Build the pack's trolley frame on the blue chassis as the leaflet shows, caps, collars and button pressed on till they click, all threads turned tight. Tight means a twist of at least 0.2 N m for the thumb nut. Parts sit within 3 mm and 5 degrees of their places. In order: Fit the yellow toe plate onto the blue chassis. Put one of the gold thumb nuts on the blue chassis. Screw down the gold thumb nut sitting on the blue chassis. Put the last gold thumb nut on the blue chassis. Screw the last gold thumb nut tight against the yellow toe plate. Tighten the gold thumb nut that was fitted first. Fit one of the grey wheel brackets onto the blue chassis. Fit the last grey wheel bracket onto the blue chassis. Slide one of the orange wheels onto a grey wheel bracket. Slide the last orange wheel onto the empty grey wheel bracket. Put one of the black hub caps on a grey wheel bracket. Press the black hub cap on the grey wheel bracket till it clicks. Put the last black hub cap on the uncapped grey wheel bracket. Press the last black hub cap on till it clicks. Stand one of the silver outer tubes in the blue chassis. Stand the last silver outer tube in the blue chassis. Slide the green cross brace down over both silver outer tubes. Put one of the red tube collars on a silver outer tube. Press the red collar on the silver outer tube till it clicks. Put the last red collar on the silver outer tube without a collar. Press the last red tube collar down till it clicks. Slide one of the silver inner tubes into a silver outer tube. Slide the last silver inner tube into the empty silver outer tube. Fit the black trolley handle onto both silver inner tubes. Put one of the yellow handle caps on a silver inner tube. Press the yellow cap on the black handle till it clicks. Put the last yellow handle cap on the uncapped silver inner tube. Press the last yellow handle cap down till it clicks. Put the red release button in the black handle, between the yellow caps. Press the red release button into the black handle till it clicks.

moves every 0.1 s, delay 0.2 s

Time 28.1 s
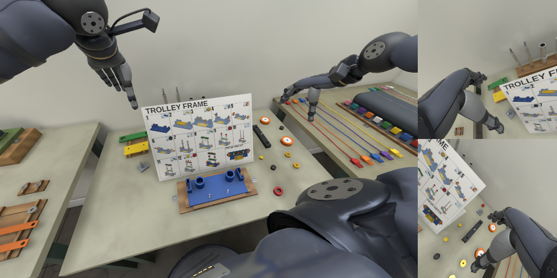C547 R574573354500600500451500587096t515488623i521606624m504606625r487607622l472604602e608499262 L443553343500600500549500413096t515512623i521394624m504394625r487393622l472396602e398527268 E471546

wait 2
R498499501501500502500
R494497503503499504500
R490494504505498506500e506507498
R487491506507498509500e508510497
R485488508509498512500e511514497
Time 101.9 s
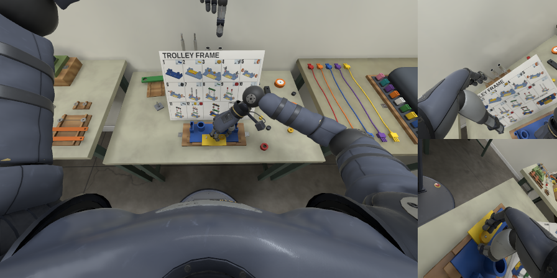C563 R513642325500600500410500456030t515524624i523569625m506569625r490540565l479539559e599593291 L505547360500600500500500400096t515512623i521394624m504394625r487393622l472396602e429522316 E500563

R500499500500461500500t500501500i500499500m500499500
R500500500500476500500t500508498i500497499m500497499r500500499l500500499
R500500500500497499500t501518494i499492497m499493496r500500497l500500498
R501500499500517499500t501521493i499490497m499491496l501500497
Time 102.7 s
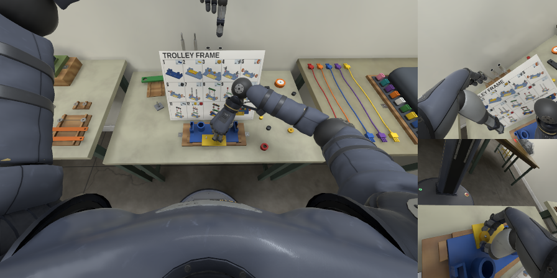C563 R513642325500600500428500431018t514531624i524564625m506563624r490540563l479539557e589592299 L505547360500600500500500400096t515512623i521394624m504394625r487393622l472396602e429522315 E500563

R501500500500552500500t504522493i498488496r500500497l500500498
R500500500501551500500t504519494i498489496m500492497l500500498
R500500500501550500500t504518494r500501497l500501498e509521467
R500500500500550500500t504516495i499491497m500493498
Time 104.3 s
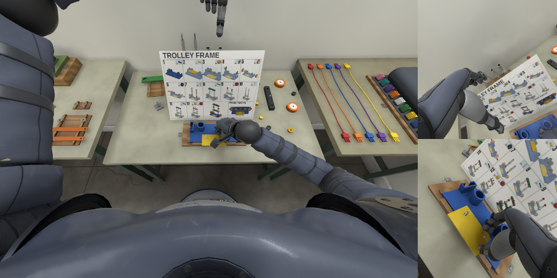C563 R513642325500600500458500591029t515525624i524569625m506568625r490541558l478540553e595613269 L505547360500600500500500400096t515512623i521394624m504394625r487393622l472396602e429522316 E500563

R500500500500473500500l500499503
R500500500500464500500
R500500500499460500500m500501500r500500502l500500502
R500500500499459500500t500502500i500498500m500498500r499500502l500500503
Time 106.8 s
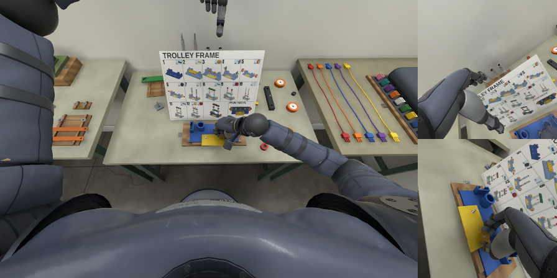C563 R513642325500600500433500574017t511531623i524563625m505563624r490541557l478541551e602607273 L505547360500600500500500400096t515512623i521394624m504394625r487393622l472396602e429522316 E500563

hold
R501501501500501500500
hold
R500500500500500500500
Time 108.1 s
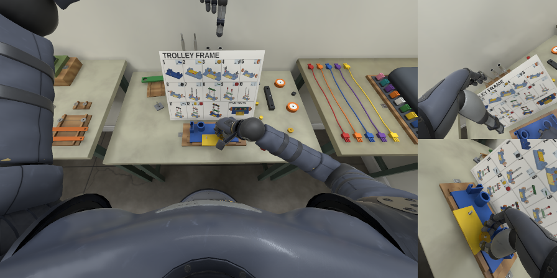C563 R513642324500600500445499584018t514530624i524563625m505564625r490543556l478542551e599610271 L505547360500600500500500400096t515512623i521394624m504394625r487393622l472396602e429522316 E500563

Rt501495500i500505500m501505500r500499502l500499502
Rm501502500r500498506l500499503
Rt501497501i500502501r500498504
Rm501500501r500497504l501499505
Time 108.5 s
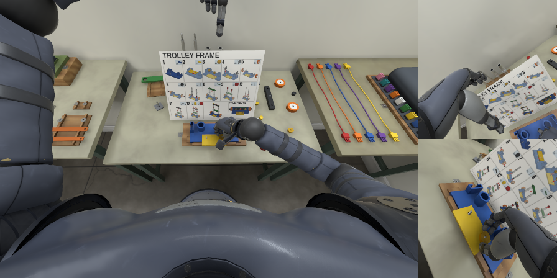C563 R513642325500600500446500584027t514526624i524568625m505569625r490543556l478541552e599610271 L505547360500600500500500400096t515512623i521394624m504394625r487393622l472396602e429522316 E500563

Rr500498504
Rl501499504
hold
Rr500500502
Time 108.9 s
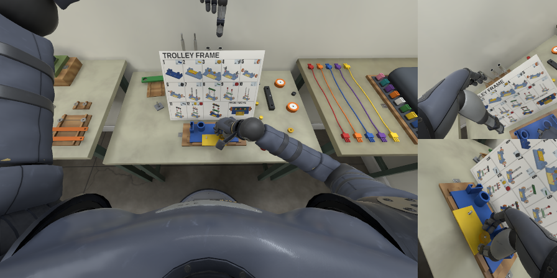C563 R513642325500600500446500584032t515523625i524570626m506570625r490540562l478540557e599610271 L505547360500600500500500400096t515512623i521394624m504394625r487393622l472396602e429522316 E500563

R500494501l500500501
R500485501r500501501
R500480501r500501501
R500480501500501499500
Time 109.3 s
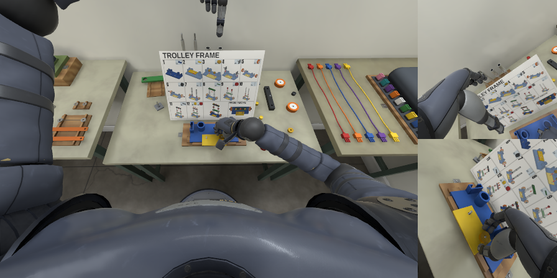C563 R513641325500600500446500584032t515523625i524570626m506570626r490539565l479539559e599610271 L505547360500600500500500400096t515512623i521394624m504394625r487393622l472396602e429522316 E500563

R500487500
R500495500500500500500
hold
hold
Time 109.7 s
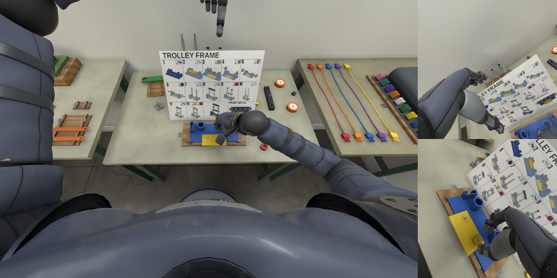C563 R513634325500600500446500584032t515523625i524570626m506570626r490540566l478539559e598608275 L505547360500600500500500400096t515512623i521394624m504394625r487393622l472396602e429522316 E500563

R510492503496497502500 L502512495500502497500
R522483506493495505500 L505525490500504495500
R535479508493494506500 L507536487499505493500
R543479507494493506500 L509542485499505491500
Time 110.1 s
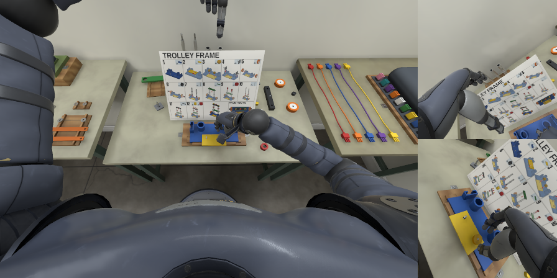C563 R515632325499600498445501583032t515523625i524570626m506570626r490540566l478539559e600607275 L505549359502600500499500400096t515512623i521394624m504394625r487393622l472396602e428524316 E500563

R548482504497494505500 L510546482499506490500
R549486500500495504500 L510546482499507490500e482533500
R549490497502495503500 L509545482499507490500e483531498
R549492495503496502500 L509545482499506490500
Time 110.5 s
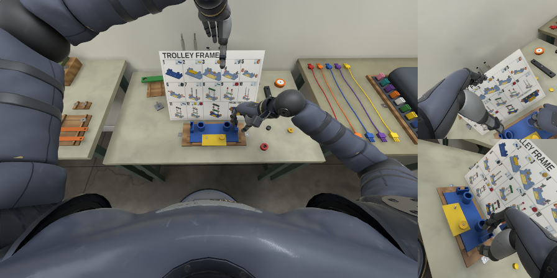C563 R532624328491599490437503578032t515523625i524570626m506570626r490540566l478539559e616594269 L509567353514599499491500400096t515512623i521394624m504394625r487393622l472396602e422537317 E500563

R550493494504497501500 L509546483498506490500
R550494492504498500500 L509546484498506490500
R549495489504499499500 L509546483498506491500
R548496487504500498500 L509545483497506491500e491534491
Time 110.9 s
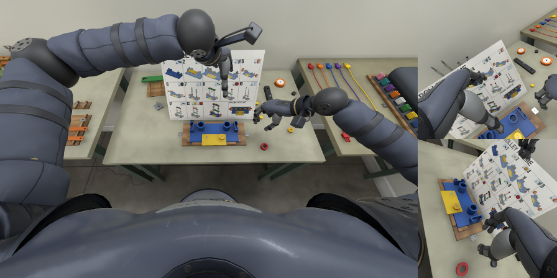C563 R554619326489599494432497574032t515523625i524570626m506570626r490540566l478539559e631576254 L514586345528596495481500402096t515512623i521394624m504394625r487393622l472396602e415552316 E500563

R546496485503502495500 L509545483497506490500
R543497484502504493500 L509543485498506491500
R534499485500504494500 L507536487498505493500
R524500489500503495500 L505525491498503495500
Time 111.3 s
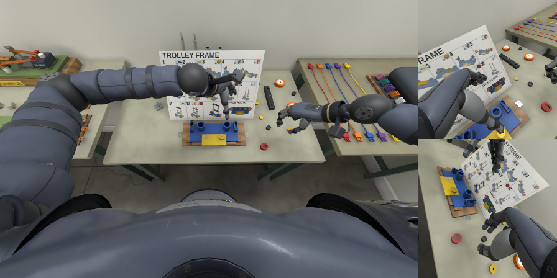C563 R575618321492600500432495573032t515523625i524570626m506570626r490540566l478539559e637544242 L519606338541591488472500404096t515512623i521394624m504394625r487393622l472396602e411568312 E500563

R512500494 L503513496499502497500
R504500497
R500500499499500499500
hold
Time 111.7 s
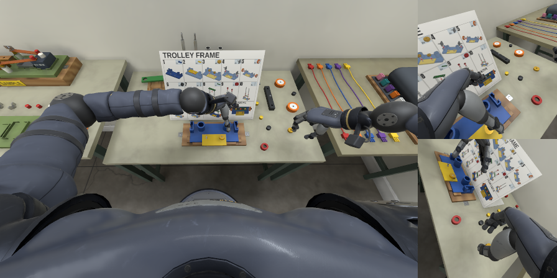C563 R586618316499600501435499576032t515523625i524570626m506570626r490540566l478539559e635528239 L522618333547587483466500406096t515512623i521394624m504394625r487393622l472396602e410577308 E500563

hold
L486497499500501502500
L472494498501503503500e475483494
L460491497501505504500
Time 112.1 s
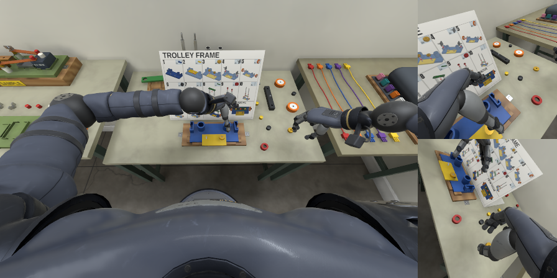C563 R586618316500600500436500576032t515523625i524570626m506570626r490540566l478539559e635527239 L522618333547587483466500406096t515512623i521394624m504394625r487393622l472396602e410577308 E500563

L452490496501506505500
L449490496502507506500
L449491496502507506500
L450491496501506505500e462476471
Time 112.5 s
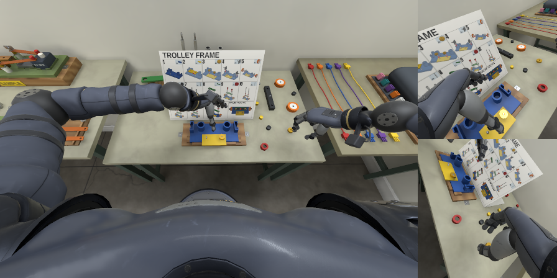C563 R586617316500600500435500576032t515523625i524570626m506570626r490540566l478539559e635527239 L505614332541590482461499408096t515512623i521394624m504394625r487393622l472396602e396569303 E500563

L450491496501506504500e465476468
L449490496502506504500
L449490496502506504500
L450491496502506505500
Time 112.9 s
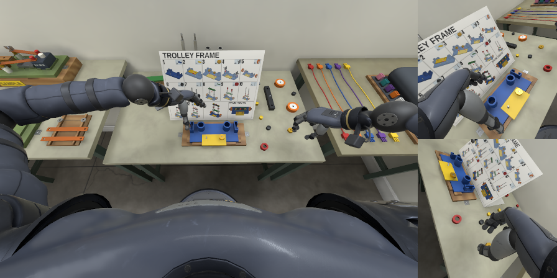C563 R586618316500600500435500576032t515523625i524570626m506570626r490540566l478539559e635528239 L483611330532593481452499412096t515512623i521394624m504394625r487393622l472396602e379559291 E500563

L450491496502506505500
L450491495502506504500
L449491494503505504500
L449491493504505505500
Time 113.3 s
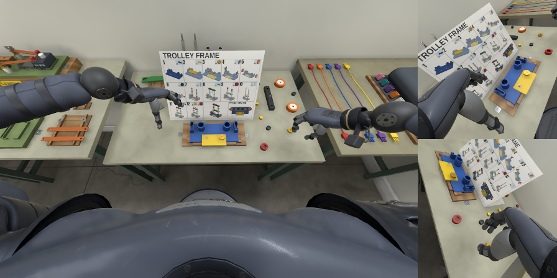C563 R586618316500600500435500576032t515523625i524570626m506570626r490540566l478539559e635528240 L463607329525595482446498416096t515512623i521394624m504394625r487393622l472396602e368553273 E500563

L450491492504505506500
L451491490505504507500
L452491487506503507500
L453491483507503508500
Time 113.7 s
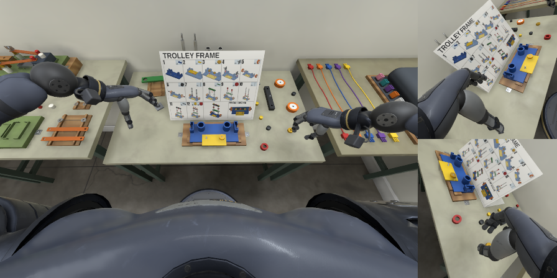C563 R586618316500600500435500576032t515523625i524570626m506570626r490540566l478539559e635528240 L438603326517598486439499421096t515512623i521394624m504394625r487393622l472396602e361550255 E500563

L456491481507502508500
L466493483506501507500e501498461
L478496487505500506500e502501472
L489498493e501502486
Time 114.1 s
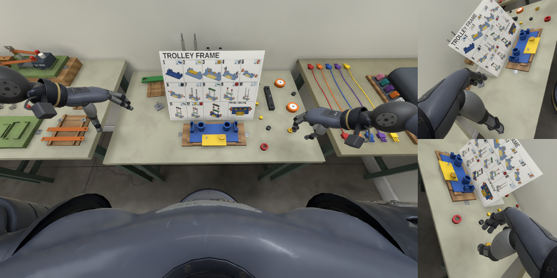C563 R586618316500600500435500576032t515523625i524570626m506570626r490540566l478539559e635528240 L417599319505600496436500423096t515512623i521394624m504394625r487393622l472396602e360547234 E500563

hold
hold
hold
B501500500
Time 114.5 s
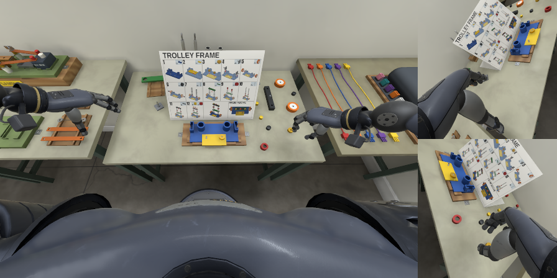C563 R586618316500600500435500576032t515523625i524570626m506570626r490540566l478539559e635528240 L411597316500600500436500423096t515512623i521394624m504394625r487393622l472396602e360547227 E500563

R500500500 B510500500
B524500500
B534500500
B535500501
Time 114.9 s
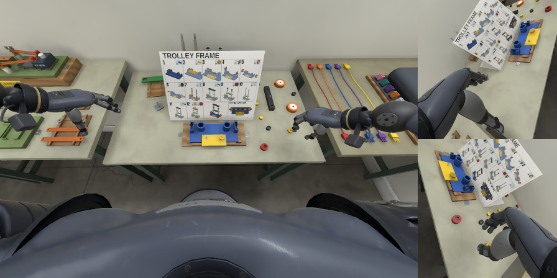C563 R586618316500600500435500576032t515523625i524570626m506570626r490540566l478539559e635528241 L411598316500600500436500423096t515512623i521394624m504394625r487393622l472396602e360547228 E500563

B525500501
hold
hold
hold
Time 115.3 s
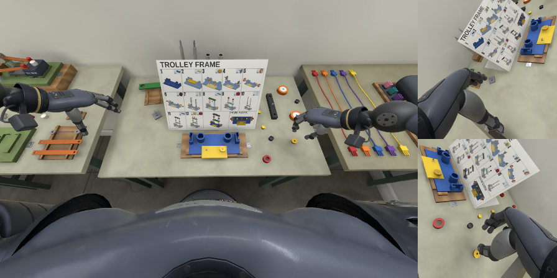C564 R586618315500600499435501576032t515523625i524570626m506570626r490540566l478539559e635528239 L411598315500600500436500423096t515512623i521394624m504394625r487393622l472396602e360547226 E500563

hold
hold
hold
hold
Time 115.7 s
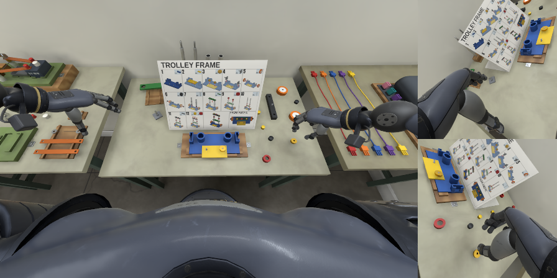C563 R586618316500600500435500576032t515523625i524570626m506570626r490540566l478539559e635528240 L411597316500600500436500423096t515512623i521394624m504394625r487393622l472396602e360547227 E500563

hold
hold
hold
R507514505500498500500t500495500i500505500m500505500
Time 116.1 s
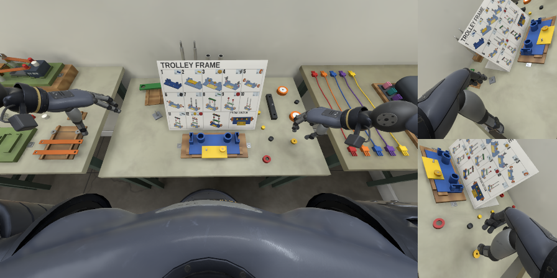C563 R586618316500600500435500576032t515523625i524570626m506570626r490540566l478539559e635528240 L411598316500600500436500423096t515512623i521394624m504394625r487393622l472396602e360547227 E500563

R515528508500497500500
R521539511500496500500
R523544513500495500500
R519539511500496500500
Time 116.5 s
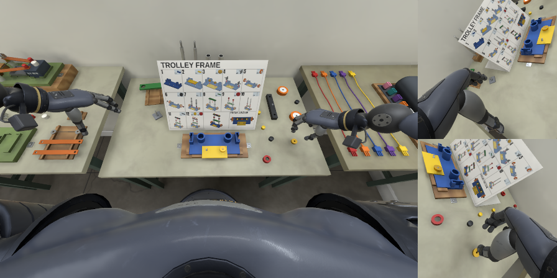C563 R589623318500600500434500575038t515520625i524573626m507573626r490540566l478539559e637534241 L411598316500600500436500423096t515512623i521394624m504394625r487393622l472396602e361547227 E500563

R514528508500497500500
R508514504
R503504501
hold
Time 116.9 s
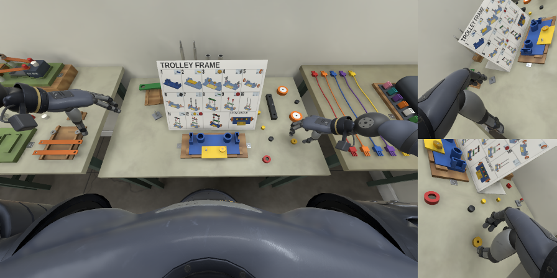C563 R597640322500600499429500571041t515519625i524575626m507575626r490540566l478539559e637551243 L411598316500600500436500423096t515512623i521394624m504394625r487393622l472396602e360547226 E500563

hold
R500508500
R500517500501499500500
R500520499
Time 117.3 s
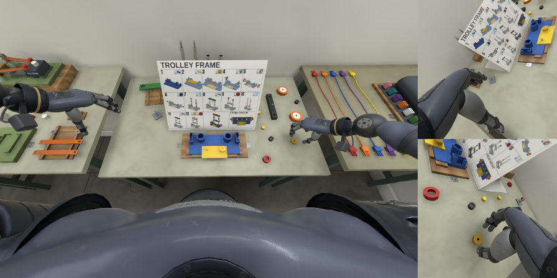C563 R598641323500600500429500570041t515519625i524575626m507575626r490540566l478539559e637552243 L411598316500600500436500423096t515512623i521394624m504394625r487393622l472396602e360547227 E500563

R500518499
R500511500
R500503500
hold
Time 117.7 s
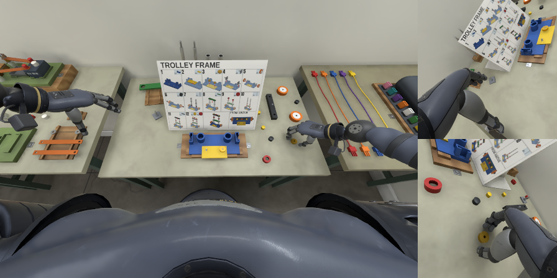C563 R598649322500600500428499570041t515519625i524575626m507575626r490540566l478539559e637558244 L411598316500600500436500423096t515512623i521394624m504394625r487393622l472396602e360547227 E500563

Rt500506500i499495500m500495500
Rt500507500i499494500m500494500
Ri500494500
Rt500505500i500494500m500494500
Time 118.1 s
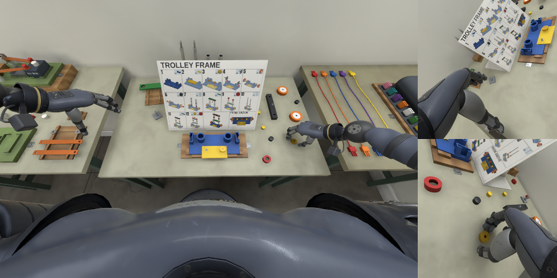C563 R598649323500600501428499570040t515519625i524574626m507574626r490540566l478539559e637559244 L411598316500600500436500423096t515512623i521394624m504394625r487393622l472396602e360547227 E500563

Rt500505500i500494500m500494500
Rt500505500i500494500m500494500
Rt500505500i500494500m500494500
Rt500500499i500499500m500494500
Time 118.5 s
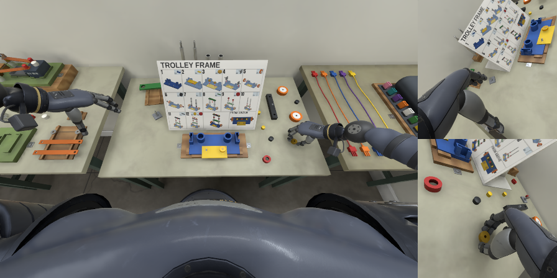C563 R598649323500600501428500570022t515528625i524565626m506565626r490540566l478539559e637559244 L411598316500600500436500423096t515512623i521394624m504394625r487393622l472396602e360547227 E500563

Rt500504499i500497499m500498499
Rt501511497i499495498m500497498r500500498l500500499
Rt501516496i499493498m499496497r500500497l501500497
Rt501513497i499494498m499496498
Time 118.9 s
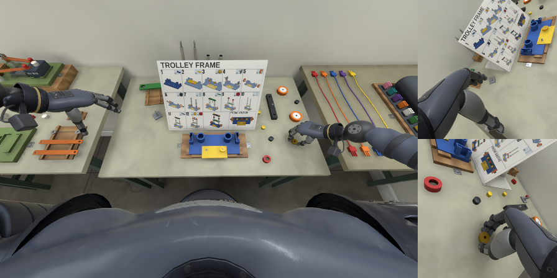C563 R598649323500600501428500570021t515527625i524563626m507562626r490540566l478539559e637559244 L411598316500600500436500423096t515512623i521394624m504394625r487393622l472396602e360547227 E500563

R500499500r500500497
R500493500m500496498r500500497l501500498
R500487500i499493498l501500498
R499485500t502512497r500500497l500500498
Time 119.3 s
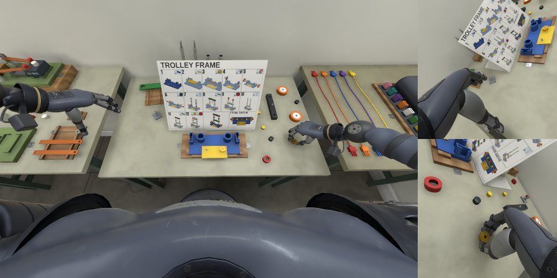C563 R598649322500600500428500570019t515529624i524563626m506562625r490540562l479539557e636559244 L411598316500600500436500423096t515512623i521394624m504394625r487393622l472396602e360547227 E500563

R500487500l500500498
R500492500r500501497l500500498
Rt502513497l500501498
Ri498492498r500501498l500501498
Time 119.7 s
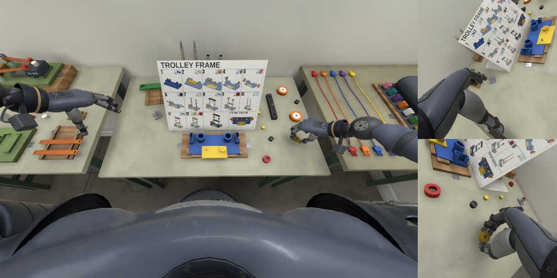C563 R598643323500600501428500570019t515529624i524563626m506562625r490540559l479539554e637554243 L411598316500600500436500423096t515512623i521394624m504394625r487393622l472396602e360547227 E500563

Rt502513496m500495498
R498500500t502513496r499501499l500501499
R487497499500497501500i499491497
R473493499501493502500t501514496r500501499l500501499
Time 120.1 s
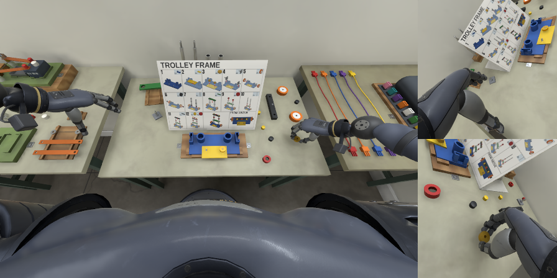C563 R598643323500600501428500570019t515529625i524563626m506562625r490541557l479540552e637554243 L411598316500600500436500423096t515512623i521394624m504394625r487393622l472396602e360547227 E500563

R460490499501490504500r500502499
R452489498500489505500m500494498
R448489497500489505500t502515496
R448489497499489504500
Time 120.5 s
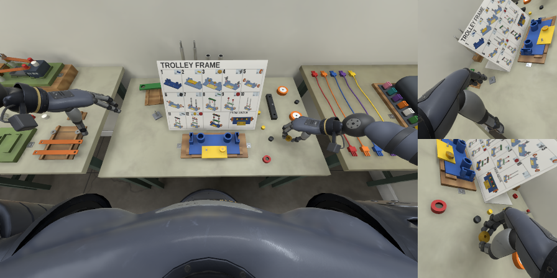C563 R584640322496600501421496561018t514529624i524563626m506562625r490543556l478542551e637557244 L411598316500600500436500423096t515512623i521394624m504394625r487393622l472396602e360547227 E500563

R448488497498489504500
R448488497498489503500
R448488496498489502500
R448488495498489502500
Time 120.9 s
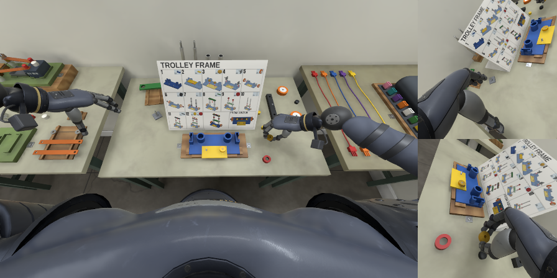C563 R564636321490600499413492549018t515529624i524563626m507562625r490543556l478542551e634570249 L411598316500600500436500423096t515512623i521394624m504394625r487393622l472396602e360547227 E500563

R448488494499489502500
R448489493499489501500
R448492493500490500500
R447496492501490499500
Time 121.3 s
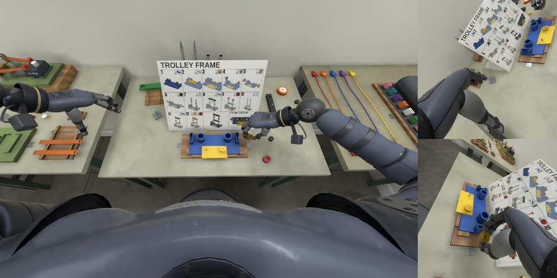C563 R541631319488599494406491534018t515529624i524563626m507562625r490543556l478542551e626584259 L411598316500600500436500423096t515512623i521394624m504394625r487393622l472396602e360547227 E500563

R447500490501489498500
R447504489501488497500
R449510489502488497500
R453514489502488497500
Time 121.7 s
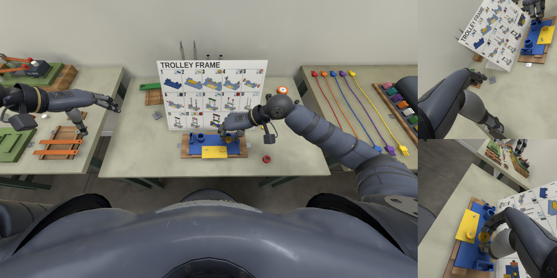C563 R518629315491599493402493519018t515529624i524563626m507562625r490543556l478542551e612596274 L411598316500600500436500423096t515512623i521394624m504394625r487393622l472396602e360547227 E500563

R463513491502491497500
R475510494502494497500t503515496i498491497
R488505496501497499500
hold
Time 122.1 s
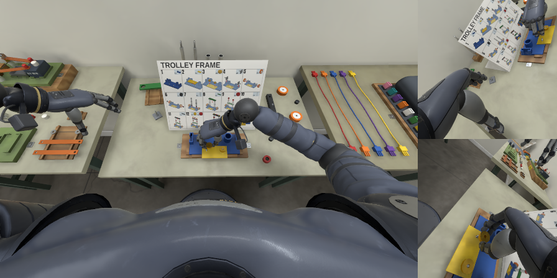C563 R499634310498600495400498502018t515529624i524563626m507562625r490543556l478542551e595603285 L411598316500600500436500423096t515512623i521394624m504394625r487393622l472396602e361547227 E500563

hold
R501500500500500500500
hold
R501502501
